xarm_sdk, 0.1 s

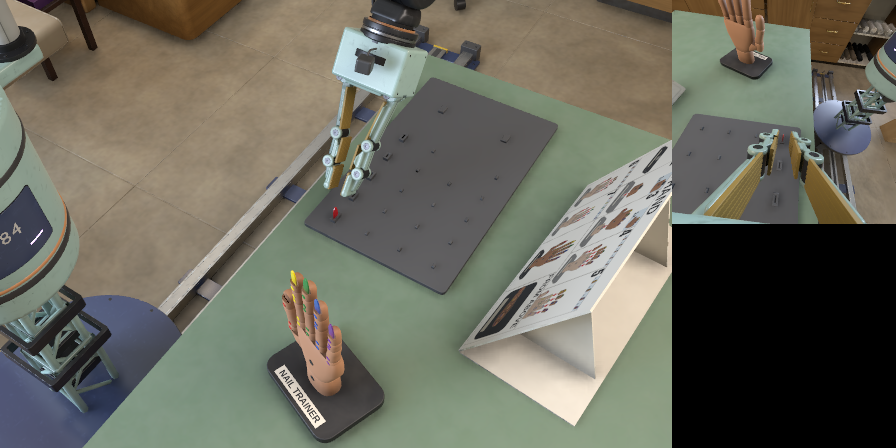R 502 389 85, -1 -57 -82, -100 2 0, 22. Base. Camera 972 -275 968, -37 51 -78, 84 55 -5
arm.set_servo_cartesian([502.3, 389.2, 85.0, 179.7, -35.0, -90.8])
arm.set_gripper_position(106)
base.move(0.0, 0.0, 0.0)

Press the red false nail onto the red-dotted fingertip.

arm.set_servo_cartesian([502.0, 379.4, 72.0, 180.3, -34.8, -90.7])
arm.set_gripper_position(67)
base.move(0.0, 0.1, 0.0)
